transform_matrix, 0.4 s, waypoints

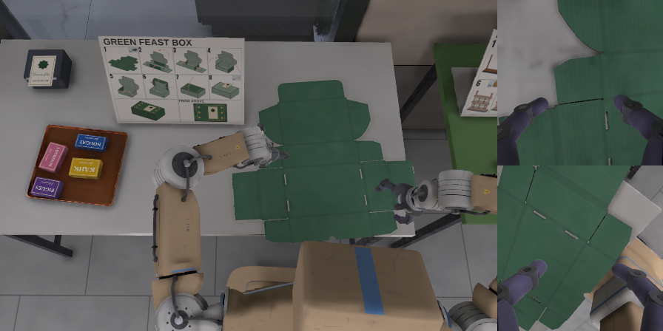R 358 -222 139, 18 14 -97, -80 -56 -23, 75, tips 0 -46 146, 0 45 147. L 502 118 66, 27 -16 -95, 8 -98 19, 75, tips 0 47 146, 0 -45 147. Base. Camera 29 160 1297, 34 1 -94, 5 -100 1
right matrix: 0.576 -0.798 0.177 0.358 -0.817 -0.558 0.144 -0.222 -0.016 -0.227 -0.974 0.139; gripper: 0.075; thumb: 0.000 -0.046 0.146; index: 0.000 0.045 0.147
left matrix: 0.958 0.078 0.274 0.502 0.127 -0.978 -0.164 0.118 0.256 0.192 -0.947 0.066; gripper: 0.075; thumb: 0.000 0.047 0.146; index: 0.000 -0.045 0.147
base: 0.000 0.000 0.000

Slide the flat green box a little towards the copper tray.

right matrix: 0.959 -0.172 0.224 0.351 -0.219 -0.954 0.205 -0.245 0.178 -0.246 -0.953 0.091; gripper: 0.076; thumb: 0.000 -0.047 0.146; index: 0.000 0.046 0.147
left matrix: 0.958 0.078 0.275 0.502 0.127 -0.978 -0.166 0.118 0.256 0.194 -0.947 0.066; gripper: 0.076; index: 0.000 -0.046 0.147
